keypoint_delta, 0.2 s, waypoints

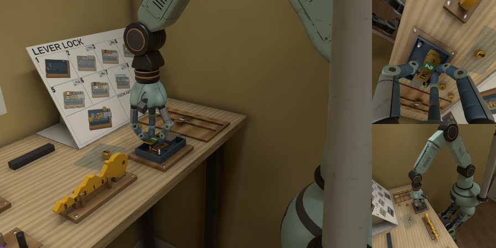R -93 384 759, 0 100 0, -84 0 54, 23, tips 0 -33 146, 10 7 147, -10 7 147. Base. Camera 442, 0 42 91, 100 0 0

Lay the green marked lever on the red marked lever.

R501506497485501515510499499t500506498i499497499m501497499 B500500500
